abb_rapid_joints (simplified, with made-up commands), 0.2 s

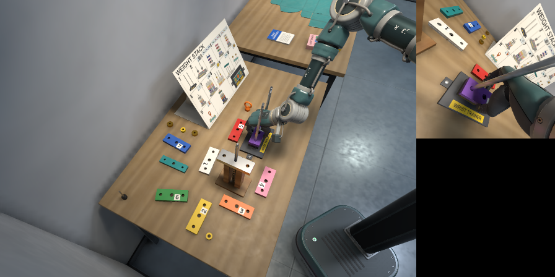R joints 72 92 -127 108 15 -53 115, 296 -532 62, -10 -10 -99, 60 -80 2, 38, tips 14 11 124, 24 63 126, 6 64 126, -9 41 57, -21 38 54. Torso joints 763. Base. Camera 702 -87 868, -22 -52 -82, -89 45 -4
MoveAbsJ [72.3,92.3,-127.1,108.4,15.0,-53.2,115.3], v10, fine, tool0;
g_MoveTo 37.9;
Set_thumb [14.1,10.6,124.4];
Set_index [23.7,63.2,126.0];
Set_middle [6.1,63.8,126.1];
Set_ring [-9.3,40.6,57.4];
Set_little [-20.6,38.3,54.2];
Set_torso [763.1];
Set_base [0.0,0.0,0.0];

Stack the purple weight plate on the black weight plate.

MoveAbsJ [72.4,92.4,-126.9,108.6,15.4,-53.3,114.8], v10, fine, tool0;
g_MoveTo 22.9;
Set_thumb [16.8,22.6,120.4];
Set_index [22.4,58.1,123.0];
Set_middle [6.3,59.6,122.6];
Set_ring [-9.4,40.7,56.8];
Set_little [-20.0,38.3,54.6];
Set_base [0.0,-0.1,0.0];
